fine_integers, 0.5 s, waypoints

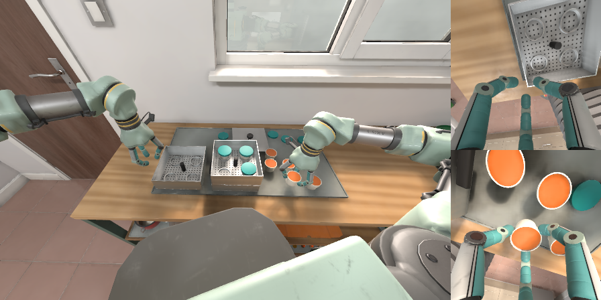R 343 -378 797, 0 0 -100, -39 -92 0, 48, tips 0 -31 146, 28 15 146, -28 16 146. L 525 141 879, 0 0 -100, 1 -100 0, 30, tips 0 23 147, 20 -12 147, -20 -11 146. Base. Camera 102 -25 1298, 66 -19 -73, -28 -96 0
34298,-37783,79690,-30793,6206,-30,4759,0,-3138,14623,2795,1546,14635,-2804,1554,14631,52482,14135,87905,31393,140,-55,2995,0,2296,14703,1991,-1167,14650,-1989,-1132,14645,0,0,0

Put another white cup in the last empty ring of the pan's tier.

37262,-29990,88642,-31461,851,-22,3278,0,-2012,14255,1208,684,14066,-1238,681,14056,52506,14177,87887,31388,139,-54,3046,0,2294,14708,1977,-1208,14660,-2023,-1140,14657,-6,-3,-3
